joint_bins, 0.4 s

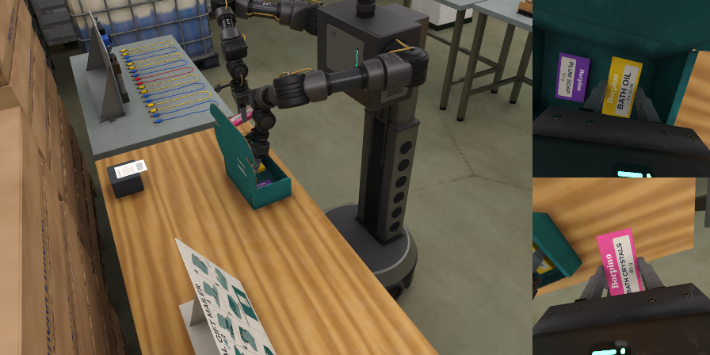R joints 107 39 -124 124 -64 -2 2, 431 -276 147, 0 0 -100, -19 -98 0, 55. L joints 89 -13 -120 85 -63 -17 8, 509 -53 55, 33 0 -94, -2 -100 0, 49. Torso joints 779. Base. Camera 1050 1253 1117, -33 -71 -62, -88 47 -7

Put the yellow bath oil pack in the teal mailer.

127 128 128 127 128 128 127 116 111 129 127 115 131 116 116 136 129 128 128 128
